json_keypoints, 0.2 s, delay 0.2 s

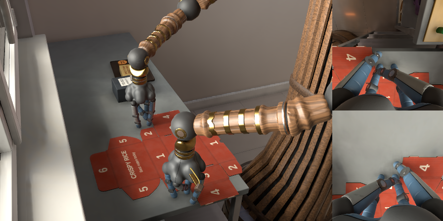R 697 -198 819, 0 0 -100, -71 71 0, 0, tips 0 25 162, 32 5 190, -1 34 190, -32 4 190. L 700 267 818, -1 0 -100, 71 70 -1, 0, tips 0 -28 159, 32 -5 190, 0 -35 190, -31 -3 189. Base. Camera 1027 976 1675, -29 -78 -56, -94 35 0
{"right": {"points": [697.6, -198.4, 938.6, 704.1, -205.2, 818.6, 690.0, -191.1, 818.7], "thumb": [0.0, 25.4, 162.2], "index": [32.4, 4.8, 189.8], "middle": [-0.8, 34.2, 190.3], "ring": [-32.1, 3.7, 189.8]}, "left": {"points": [701.0, 267.7, 938.4, 707.3, 274.5, 818.4, 693.1, 260.4, 818.5], "thumb": [0.0, -28.2, 159.5], "index": [32.1, -5.2, 189.6], "middle": [-0.5, -35.2, 190.0], "ring": [-31.3, -3.5, 189.3]}, "base": [0.0, 0.0, 0.000]}

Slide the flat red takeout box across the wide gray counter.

{"right": {"points": [691.3, -191.9, 937.5, 697.7, -199.1, 817.4, 683.6, -185.0, 817.5], "thumb": [0.0, 27.7, 160.3], "index": [31.4, 5.8, 188.8], "middle": [-0.7, 29.5, 188.9]}, "left": {"points": [695.3, 261.1, 936.1, 701.8, 268.9, 816.2, 687.7, 254.7, 816.1], "thumb": [0.0, -30.5, 157.3], "index": [31.9, -5.1, 189.5], "middle": [-1.5, -32.1, 188.9], "ring": [-33.2, -3.8, 190.2]}}
